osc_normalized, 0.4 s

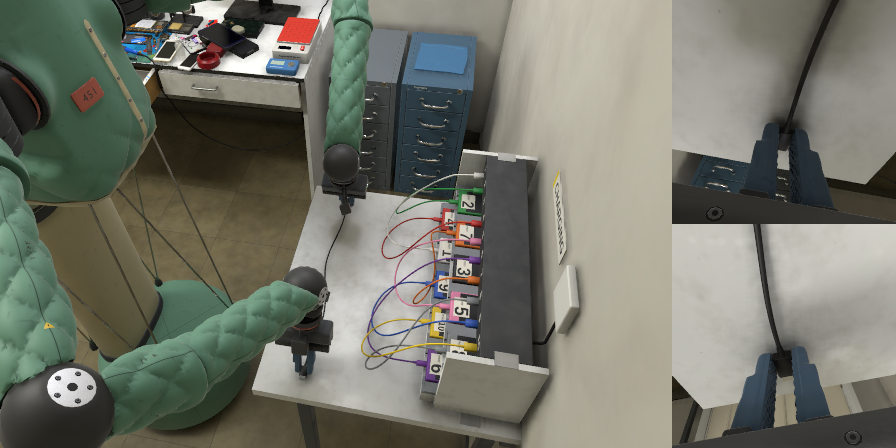R 628 -294 20, 1 -30 -95, 100 4 0, 15. L 615 190 21, -1 31 -95, -100 -2 0, 11. Base. Camera 842 -772 1080, -17 63 -76, 97 23 -3

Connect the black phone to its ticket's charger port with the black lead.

[0.019, 0.060, 0.324, -0.016, -0.004, 0.222, 1.00, 0.040, -0.142, 0.377, -0.002, -0.001, -0.228, 1.00, 0.000, 0.000, 0.000]
